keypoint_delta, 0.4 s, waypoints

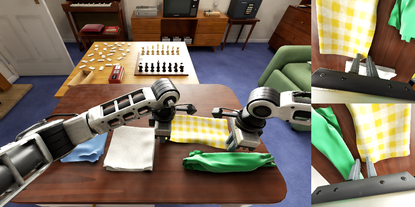R 260 452 240, 0 100 0, 19 0 98, 18. L 25 452 274, 0 100 -1, -9 -1 -100, 18. Base. Head 0 46. Camera 1276, 0 72 70, 100 0 0

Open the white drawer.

R500479498 L498481497501499500501499500 B500500500
